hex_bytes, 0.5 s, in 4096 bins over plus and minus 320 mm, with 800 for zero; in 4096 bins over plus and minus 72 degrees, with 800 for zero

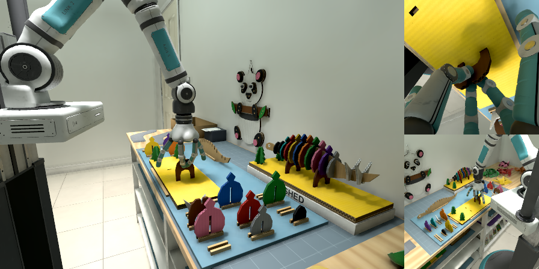R -66 281 757, -1 100 -1, 42 -1 -91, 2, tips 0 -9 147, 89 -29 145, 5 7 146, -6 7 147, -90 -29 145. Base. Camera 371, 0 22 97, 100 1 0

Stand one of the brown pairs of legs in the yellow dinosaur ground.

8007C680873E7FC7B8F01800800800800800800800800800800800800800800800800800800
